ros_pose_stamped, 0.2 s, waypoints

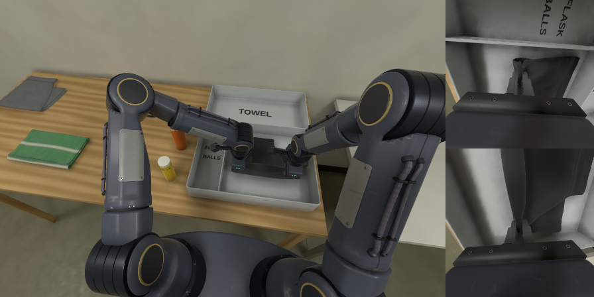R 456 -185 86, 16 0 -99, 99 -1 16, 11. L 457 4 87, 16 -1 -99, 99 -1 16, 8. Base. Head 8 55. Camera 45 10 779, 57 8 -82, 14 -99 0
right_pose: {position: {x: 0.4556, y: -0.1846, z: 0.0863}, orientation: {x: 0.708, y: 0.701, z: 0.057, w: 0.058}}
right_gripper: {position: 0.0106}
left_pose: {position: {x: 0.4567, y: 0.0040, z: 0.0870}, orientation: {x: 0.708, y: 0.701, z: 0.056, w: 0.059}}
left_gripper: {position: 0.0079}
base: {forward: 0.0000, left: 0.0000, turn_left: 0.000}
head: {pan: 0.139, tilt: 0.959}

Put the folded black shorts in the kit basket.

right_pose: {position: {x: 0.4466, y: -0.1851, z: 0.0764}, orientation: {x: 0.709, y: 0.702, z: 0.050, w: 0.053}}
right_gripper: {position: 0.0069}
left_pose: {position: {x: 0.4480, y: 0.0038, z: 0.0771}, orientation: {x: 0.709, y: 0.702, z: 0.050, w: 0.051}}
left_gripper: {position: 0.0055}
head: {pan: 0.137, tilt: 0.959}
